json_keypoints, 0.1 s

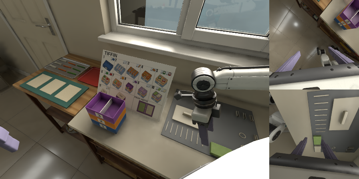R 228 -392 113, -37 -20 -91, 48 -88 0, 63. L 362 251 295, 0 0 -100, 0 -100 0, 128. Base. Head -24 44. Camera 145 -33 583, 66 -29 -70, -41 -91 0
{"right": {"points": [272.2, -367.6, 222.0, 208.3, -355.4, 113.0, 247.7, -428.5, 113.3]}, "left": {"points": [362.2, 251.0, 414.8, 362.2, 176.9, 294.8, 362.2, 324.9, 294.8]}, "base": [0.0, 0.0, 0.000], "head": [-0.418, 0.769]}

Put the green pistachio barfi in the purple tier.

{"right": {"points": [249.3, -387.5, 187.9, 179.9, -387.5, 81.6, 228.9, -454.6, 82.1]}, "left": {"points": [362.3, 251.1, 414.6, 362.3, 177.2, 294.6, 362.3, 325.2, 294.7]}, "base": [0.1, 0.0, 0.000], "head": [-0.416, 0.768]}
